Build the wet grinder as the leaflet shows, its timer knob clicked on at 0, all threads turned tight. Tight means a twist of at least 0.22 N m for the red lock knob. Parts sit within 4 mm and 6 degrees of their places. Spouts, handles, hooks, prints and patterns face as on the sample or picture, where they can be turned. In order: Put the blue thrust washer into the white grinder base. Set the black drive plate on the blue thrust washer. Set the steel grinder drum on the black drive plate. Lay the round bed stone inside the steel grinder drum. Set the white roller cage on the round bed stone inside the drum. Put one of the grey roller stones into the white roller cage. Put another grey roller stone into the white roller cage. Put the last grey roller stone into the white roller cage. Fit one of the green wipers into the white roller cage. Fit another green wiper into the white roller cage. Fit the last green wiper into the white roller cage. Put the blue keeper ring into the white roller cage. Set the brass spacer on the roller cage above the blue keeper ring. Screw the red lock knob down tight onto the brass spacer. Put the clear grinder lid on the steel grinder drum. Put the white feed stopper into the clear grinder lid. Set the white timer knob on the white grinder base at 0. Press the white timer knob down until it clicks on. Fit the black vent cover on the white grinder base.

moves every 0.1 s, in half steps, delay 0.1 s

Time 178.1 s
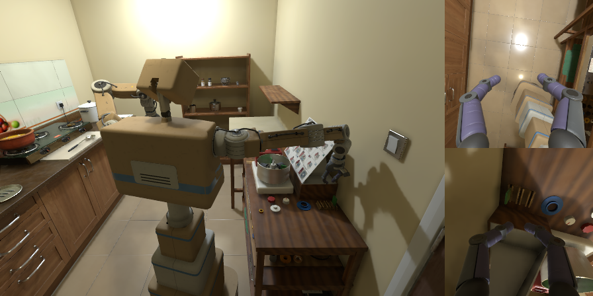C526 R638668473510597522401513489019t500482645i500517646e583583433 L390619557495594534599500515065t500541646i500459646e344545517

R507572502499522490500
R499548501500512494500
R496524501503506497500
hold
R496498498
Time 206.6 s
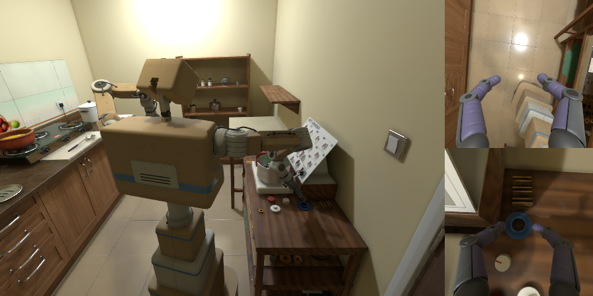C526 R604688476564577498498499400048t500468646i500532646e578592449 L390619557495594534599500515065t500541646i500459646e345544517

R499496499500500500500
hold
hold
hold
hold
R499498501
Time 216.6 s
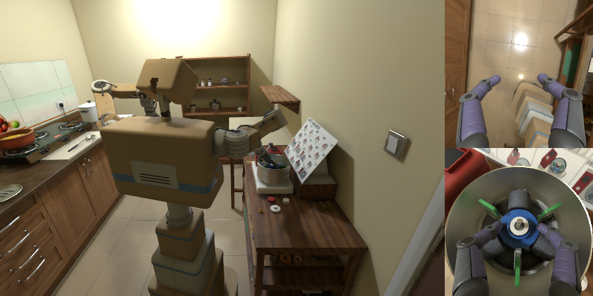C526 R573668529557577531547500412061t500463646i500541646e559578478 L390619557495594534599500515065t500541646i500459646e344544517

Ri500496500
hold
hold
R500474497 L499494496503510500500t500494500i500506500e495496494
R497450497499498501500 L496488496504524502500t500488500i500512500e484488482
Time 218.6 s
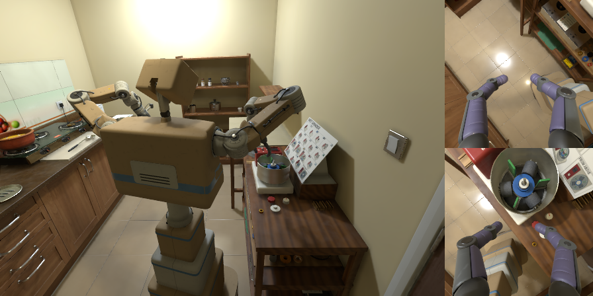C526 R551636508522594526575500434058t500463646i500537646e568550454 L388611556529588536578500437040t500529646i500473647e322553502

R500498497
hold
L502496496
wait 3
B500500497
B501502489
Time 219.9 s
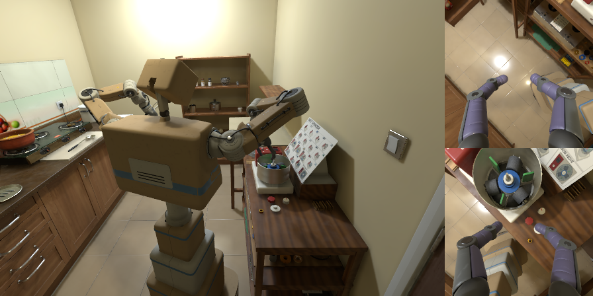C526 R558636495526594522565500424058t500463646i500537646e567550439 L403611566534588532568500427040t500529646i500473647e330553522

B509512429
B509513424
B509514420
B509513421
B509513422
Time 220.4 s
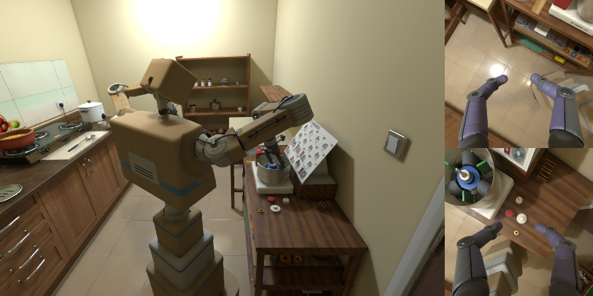C526 R564636468531594514542500409058t500463646i500537646e558550411 L435611578542588521545500411040t500529646i500473647e353553556

B509512426
B508512432
B507510439
B506509448
B505507458
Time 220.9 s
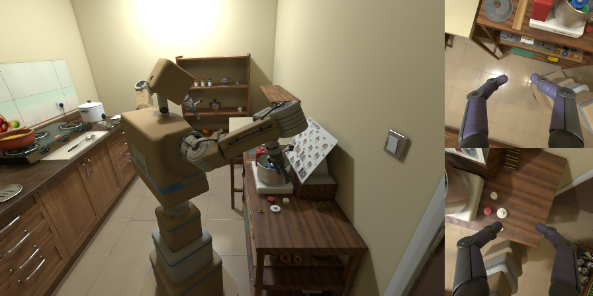C526 R564636444534594507519500402058t500463646i500537646e545550390 L465611582545588510523500403040t500529646i500473647e380553580

B503505470
B502503482
B501502492
B502502491
B504503480
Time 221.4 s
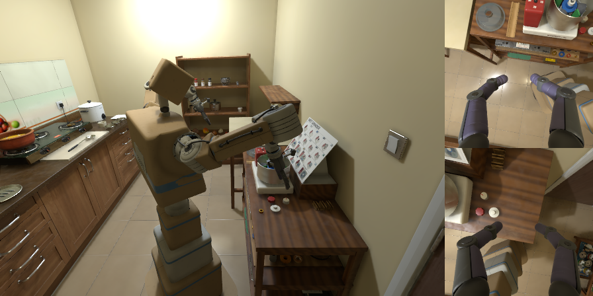C526 R563636437534594504512500401058t500463646i500537646e540550385 L473611581546588507516500401040t500529646i500473647e389553585

B507504467
B509506455
B512508445
B514509436
B515510429
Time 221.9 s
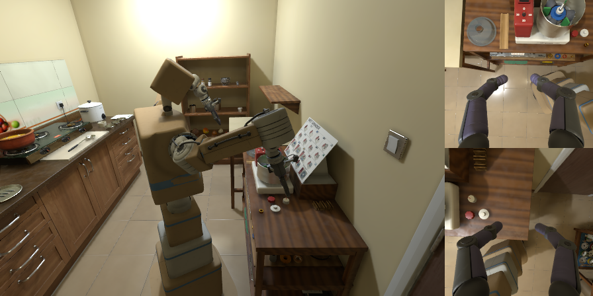C526 R561636420534594498495500400058t500463646i500537646e529550374 L497611578547588499499500400040t500529646i500473647e415553597

B516510425
B517511420
B517511420
B517510421
B516510424
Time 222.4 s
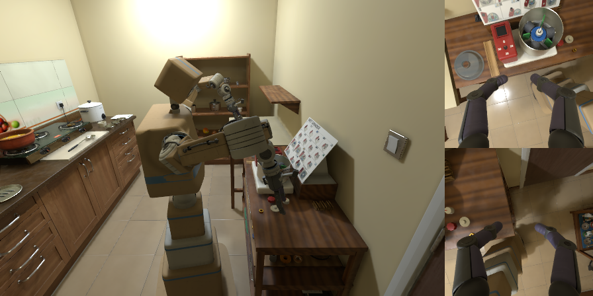C526 R551636395532594489467500406058t500463646i500537646e507550359 L534611565544588486471500404040t500529646i500473647e460553606

B515509431
B513508438
B511507446
B509506457
B507505469
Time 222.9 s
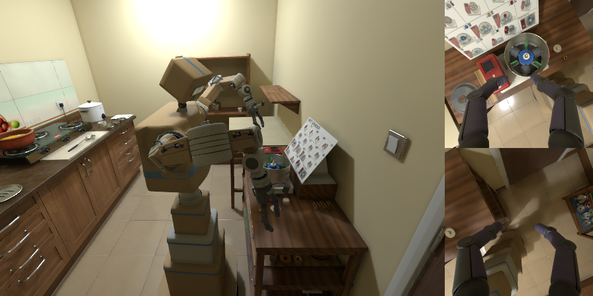C526 R538636378529594482447500415058t500463646i500537646e488550352 L559611547540589477451500413040t500529646i500473647e495553603

B504503482
hold
hold
hold
hold
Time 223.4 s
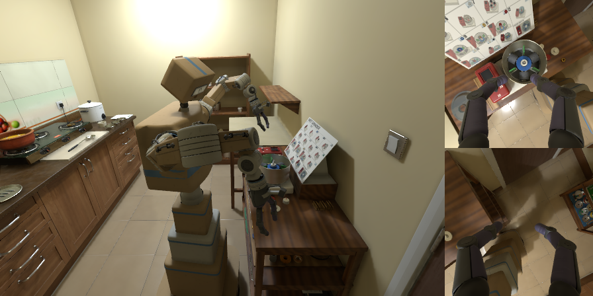C526 R536636376529594481445500417058t500463646i500537646e485550352 L562611544540588476448500415040t500529646i500473647e500553603

hold
hold
R497506500e506524495 L497506500e511522500
R497520500e506550489 L497520500e517546501
R496536498e508570488 L497534500e520564501
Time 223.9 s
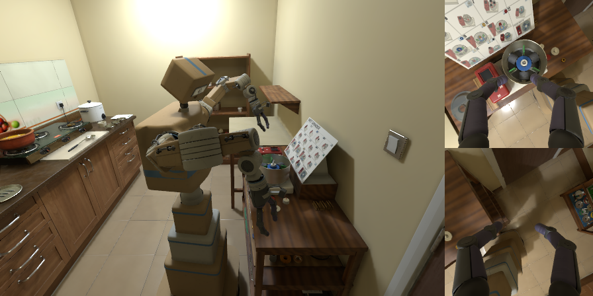C526 R536638376529594481445500417058t500463646i500537646e486555351 L562613544540588475448500415040t500529646i500473647e502558603

R497546500e510578490 L497546500e520570501
R497552500e512574492 L497550500e518570499
R499546499e507560496 L497546500e516562499
R497540500e504548499 L497540500e511554498
R497538500e503544500 L497538500e509548497
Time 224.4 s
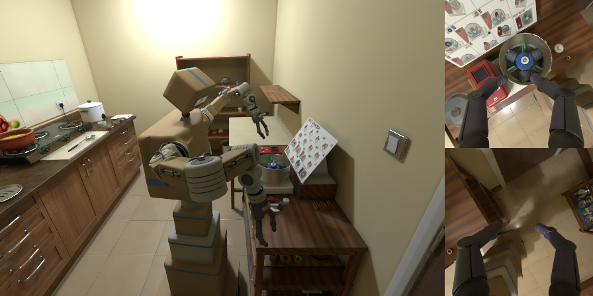C526 R536651376529594481445500417058t500463646i500537646e487572349 L562626544540588476448500414040t500529646i500473647e505575603

R497538500e504542502 L497538500e507544496
R497540500e504542502 L499540499e506542497
R497542500e504542502 L499540499e506542497
R497538500e503540500 L497536500e504540499
R497538500e503540500 L497538500e504540499
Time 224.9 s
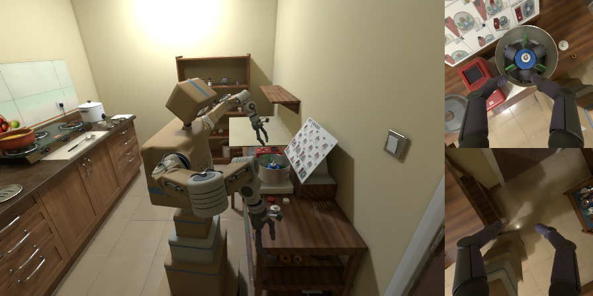C526 R536662376528594481445500417058t500463646i500537646e488583349 L562637545540588476448500414040t500529646i500473647e506587604

R499534499e503538500 L496534498e504538499
R499536499e503538500 L496534498e504538499
R497530500e501536501 L497528500e503534497
R497518500e500528500 L497518500e504526496
hold
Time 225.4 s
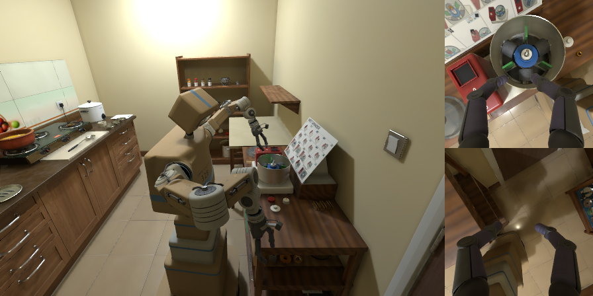C526 R536671376529594481445500417058t500463646i500537646e488592348 L562646544540588476448500414040t500529646i500473647e506596604

hold
R497498500
hold
hold
L494500481
L487502460e513476482
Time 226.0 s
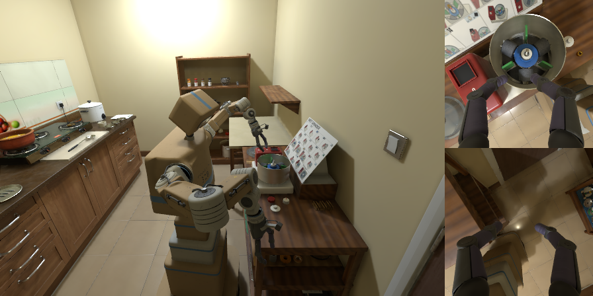C526 R536671376529594481445500417058t500463646i500537646e488592348 L562646544540588476448500414040t500529646i500473647e507596603

L478504433e518454467
L473506416e526440451
L470508403e539440436
L471510401e548452425
L471514398e551460414
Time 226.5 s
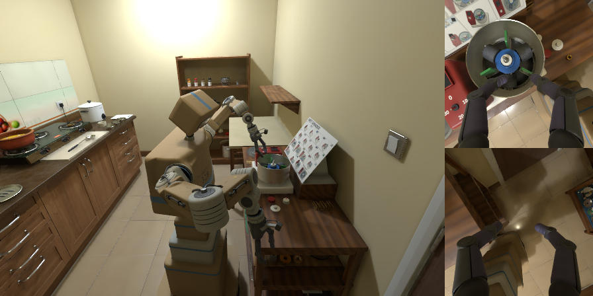C526 R536671376529594481445500417058t500463646i500537646e488592348 L556648524540589476448500414040t500529646i500473647e515582589

L471516398e550466404
L472526403e550476399
L475536409e548490396
L478552417e546506397
L482566424
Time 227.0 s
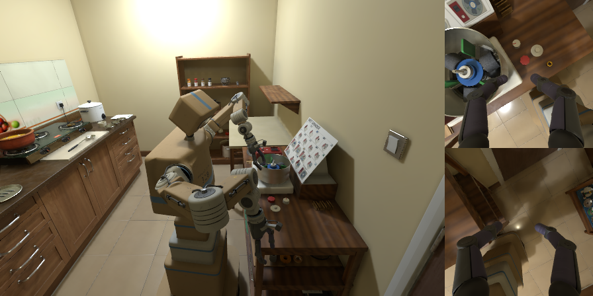C526 R536671376529594481445500417058t500463646i500537646e488592348 L550656498540589476448500414040t500529646i500473647e528576562

L485576432
L488576434
L488578434
L490576436
L491572440
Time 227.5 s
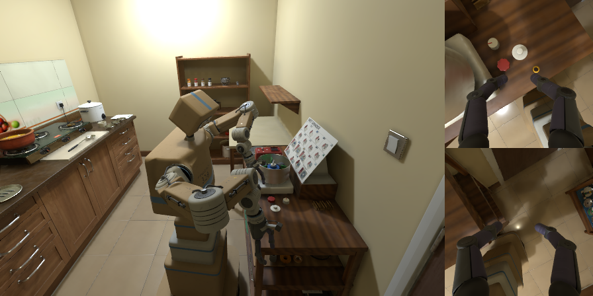C526 R536671376529594481445500417058t500463646i500537646e488592348 L547676479539589476448500414040t500529646i500473647e537588536

L491566443
L493550457
L497534473
L499514487
L499502499
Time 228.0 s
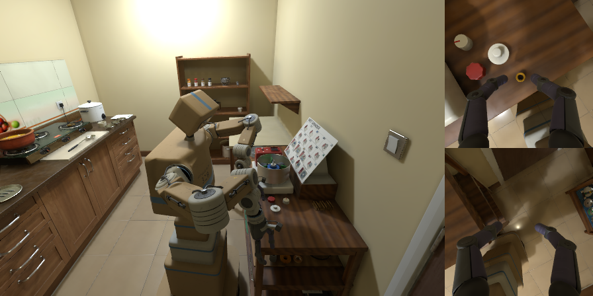C526 R536671376529594481445500417058t500463646i500537646e488592348 L546690467540589476448500414040t500529646i500473647e538599524

hold
hold
hold
L499498501
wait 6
L500498503
L501498504
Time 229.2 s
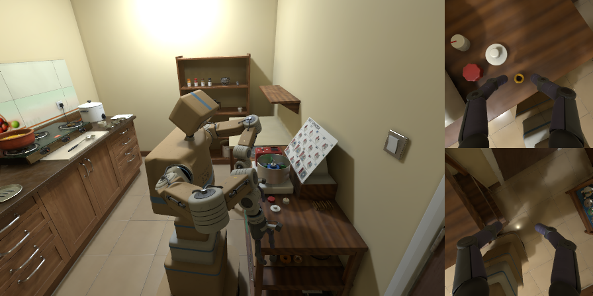C526 R536671376529594481445500417058t500463646i500537646e488592348 L546690467540588476448500415040t500529646i500473647e538599524

hold
hold
hold
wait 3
L497516503
L497534503500502497500e503524492
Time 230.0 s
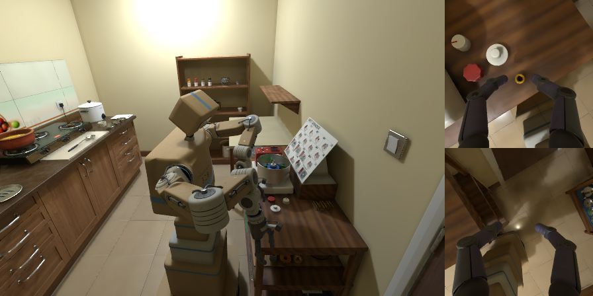C526 R536671376529594481445500417058t500463646i500537646e488592348 L546692467540588476448500414040t500529646i500473647e538600524

L497546503e503532489
L500544503
L500536503
L499524501
L497510503500500500500
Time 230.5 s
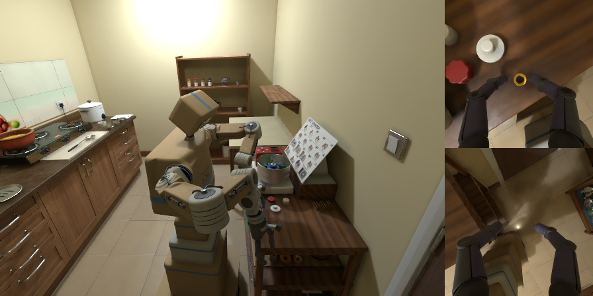C526 R536671376529594481445500417058t500463646i500537646e488592348 L547702467541588475447501415040t500529646i500473647e539607522

hold
hold
Lt500496500i500505500
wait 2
Lt500496500i500505500
Li500505500
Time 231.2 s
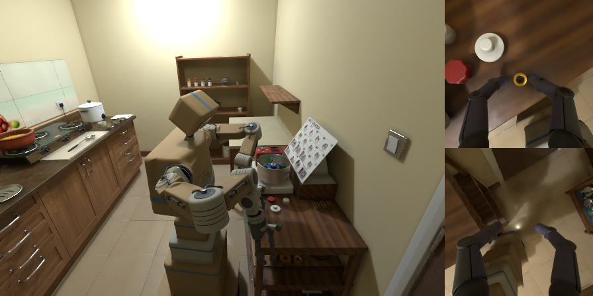C526 R536671376529594481445500417058t500463646i500537646e488592348 L546702467541588476447501415031t500524646i500476647e539608522

Lt500496500i500505500
Lt500496500i500505500
Lt500496500i500505500
Lt500496500i500505500
Lt500496500i500505500
Lt500496500i500506500
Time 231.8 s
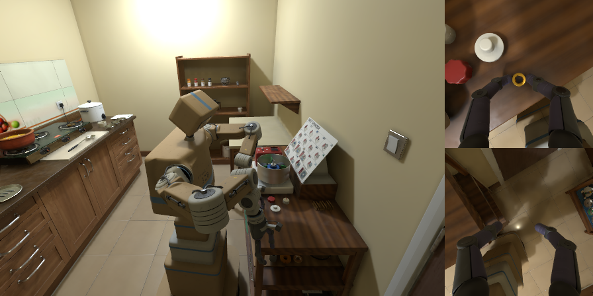C526 R536671376529594481445500417058t500463646i500537646e488592348 L546702467541588476448501415021t500519646i500482647e539608522

Lt500497499i500506498
Lt500490496i500517493
Lt500483492i500526487
Lt500481492i500527487
Li500527487
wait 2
L498484504
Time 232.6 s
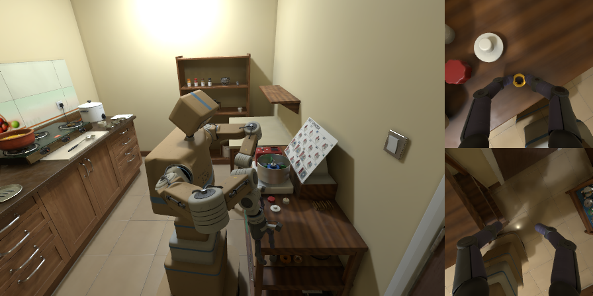C526 R536671376529594481445500417058t500463646i500537646e488592348 L546703467540588475447500415017t500518645i500484646e539608522

L501466507500498500500
L508442514500494500500t500484494i500523490
L513424526500490500500t500490497i500515495
L518412537500486500500t500491497i500513495
L521408543500482500500t500489496i500516494
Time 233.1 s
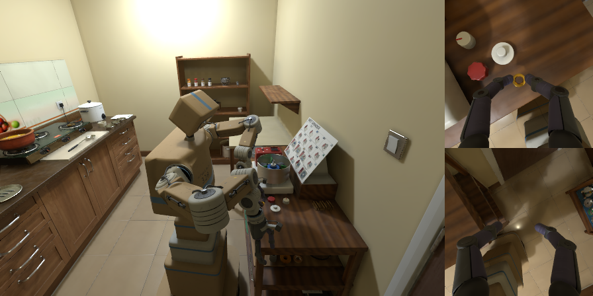C526 R536671376529594481445500417058t500463646i500537646e488592348 L549687472542588478453500412018t500518646i500483646e538596528

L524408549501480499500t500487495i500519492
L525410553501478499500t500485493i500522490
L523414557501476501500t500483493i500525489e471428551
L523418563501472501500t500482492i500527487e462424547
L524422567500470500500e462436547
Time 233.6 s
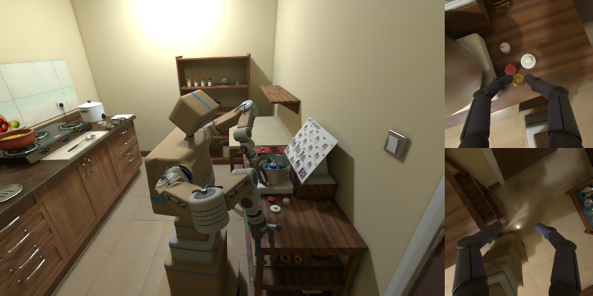C526 R536671376529594481445500417058t500463646i500537646e488592348 L556665486545588487472500404017t500517645i500483646e531577541

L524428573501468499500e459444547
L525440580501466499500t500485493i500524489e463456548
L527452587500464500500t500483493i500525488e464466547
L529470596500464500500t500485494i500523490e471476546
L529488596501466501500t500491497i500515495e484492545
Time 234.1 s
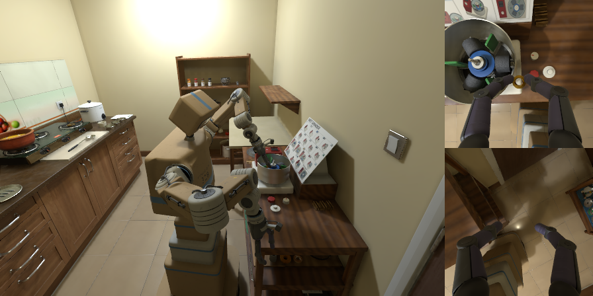C526 R536671376529594481445500417058t500463646i500537646e488592348 L563651508548588501503500400016t500517645i500484646e521566555

L529500596503470500500t500493498i500512496
L525506589501474499500i500511496
L516508567501482499500t500492497
L510504546501490499500
L503500524
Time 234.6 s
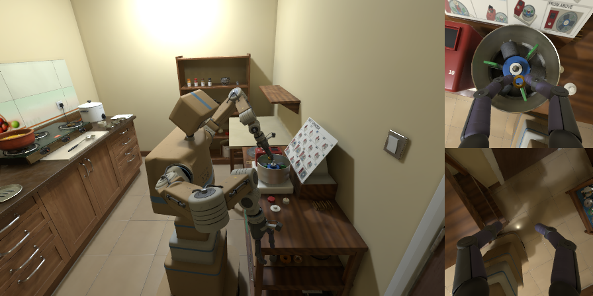C526 R536671376529594481445500417058t500463646i500537646e488592348 L569653528546588511523501403017t500518646i500484646e520569566

L500498508500498500500
hold
L499498499
hold
hold
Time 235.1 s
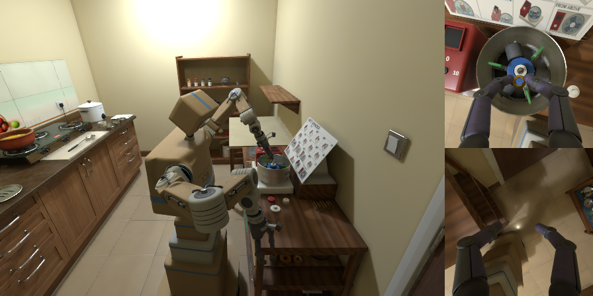C526 R536671376529594481445500417058t500463646i500537646e488592348 L569653529546588512523501403017t500518646i500484646e520569566

hold
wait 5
L513500505493500490500
L527504505488500481500
L525510507486498483500
L517512506492498488500
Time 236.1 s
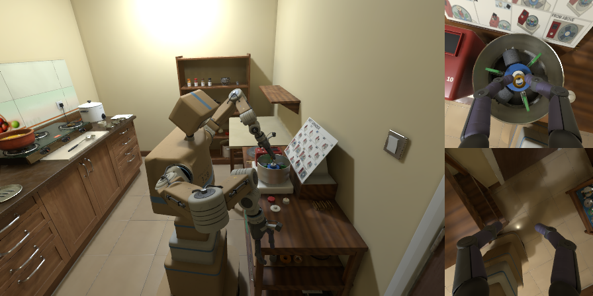C526 R536671376529594481445500417058t500463646i500537646e488592348 L574654530554584507524493403017t500518646i500484646e521572570

L507514502497500494500
L500516500
L497518500
L499518501
L499516501
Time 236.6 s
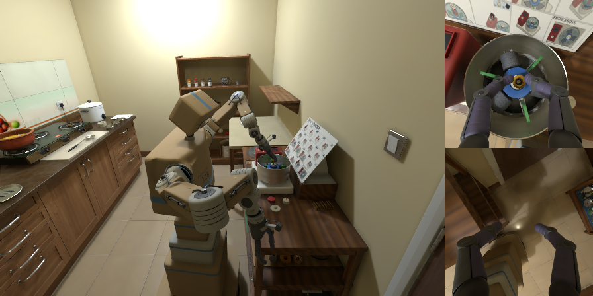C526 R536671376529594481445500417058t500463646i500537646e488592348 L575659530556583506524491403017t500518646i500484646e523575570

L499516501
L496516501
L496516501e507506496
Le504504499
hold
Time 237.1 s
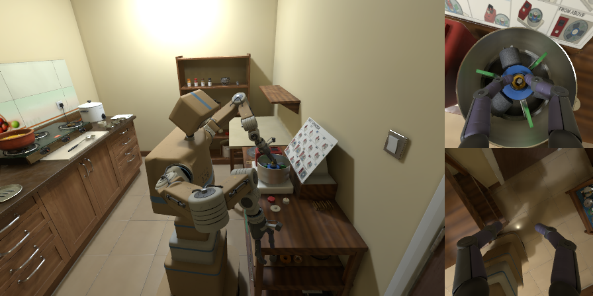C526 R536671376529594481445500417058t500463646i500537646e488592348 L575663530556583506524491403017t500517645i500484646e525577570

hold
hold
L500498500499500499500
Lt500494498i500509497
Lt500498499i500503499
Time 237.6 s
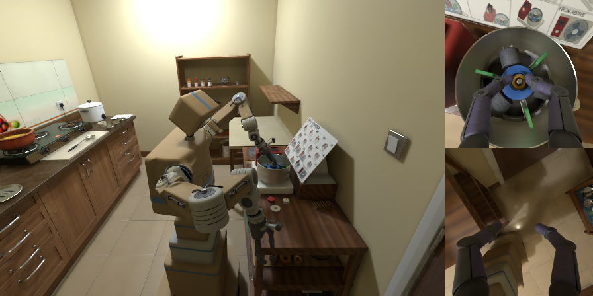C526 R536671376529594481445500417058t500463646i500537646e488592348 L575663530556583505523490403017t500517645i500483646e525577570

L497496500t500501500i500499500
Lt500504500i500497500
Lt500505500i500496500
Lt500508500i500492500
Lt500505500
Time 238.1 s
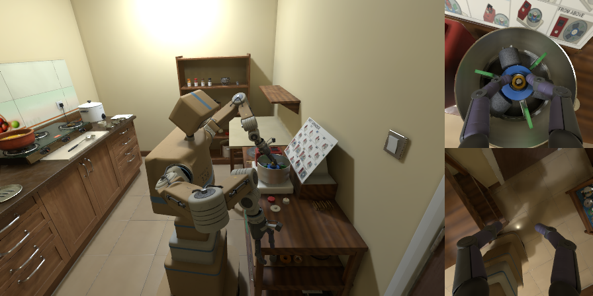C526 R536671376529594481445500417058t500463646i500537646e488592348 L575663530556582505523490403029t500524646i500478647e525577570

hold
hold
L499496501t500501501
L499494501
hold
L497496500
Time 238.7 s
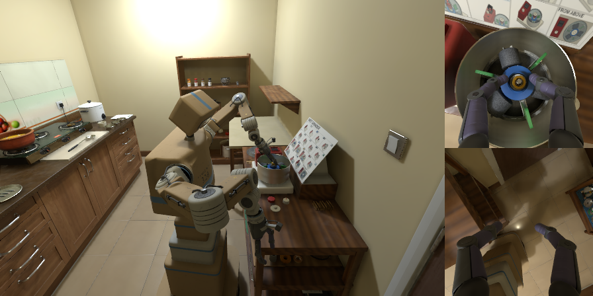C526 R536671376529594481445500417058t500463646i500537646e488592348 L575663530556582505523490403037t500527646i500474647e525577570

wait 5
L497498500
hold
hold
hold
L499478501t500510500i500490500
L496456498500496500500
L481448488498478504500
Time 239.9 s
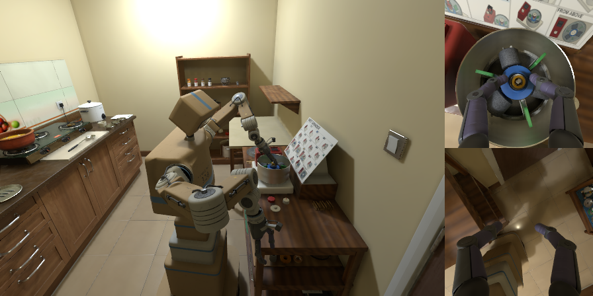C526 R536671376529594481445500417058t500463646i500537646e488592348 L575660530556583505524490403047t500532647i500469647e523575570

L466450475500456508500e487446416
L455458463498438510500e482440380
L448468456497426511500e476448369
L448478456494422511500e479470380
L452486457491422511500e481484395
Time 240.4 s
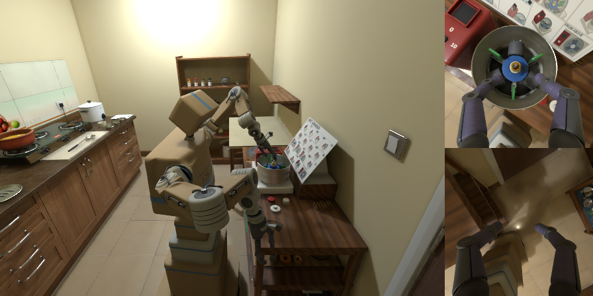C526 R536671376529594481445500417058t500463646i500537646e488592348 L565650522541587528567491426056t500537646i500464647e518562543

L458492457490424510500e489500412
L460496458488422508500e493508422
L463502460488422508500e501518436
L467504462488424505500e503520448
L472510461487422504500e513524464
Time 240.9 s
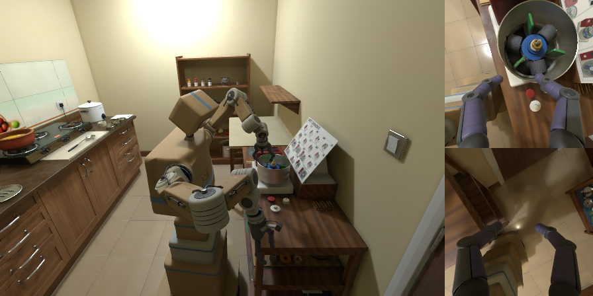C526 R536671376529594481445500417058t500463646i500537646e488592348 L554649510511592538599493488057t500537646i500464647e516563525

L475516461487422501500e518526475
L480520464487424498500e523526490
L484524465486424497500
L488528467487424495500
L493532469489420494500e536534521
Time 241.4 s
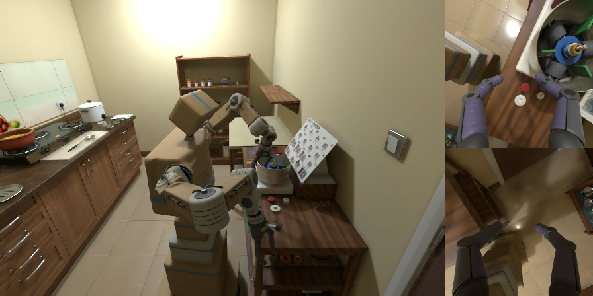C526 R536671376529594481445500417058t500463646i500537646e488592348 L548654499488596526583495556057t500537646i500464647e523570524

L498534472489422491500e533532527
L502538473490422490500e537538531
L508542476490424490500
L513544479492422488500
L519546485496422487500
